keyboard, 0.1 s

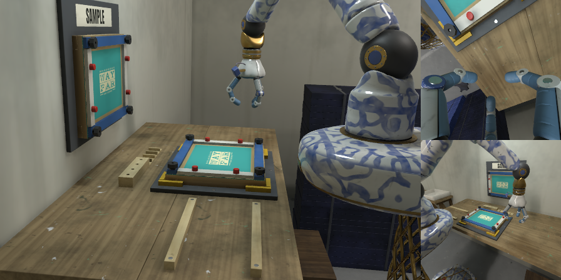R 133 243 1322, 0 100 0, -41 0 91, 53, tips 0 -34 135, 30 18 136, -30 17 136. Base. Camera 384, 1 27 96, 100 -3 0

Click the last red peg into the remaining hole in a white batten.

esc
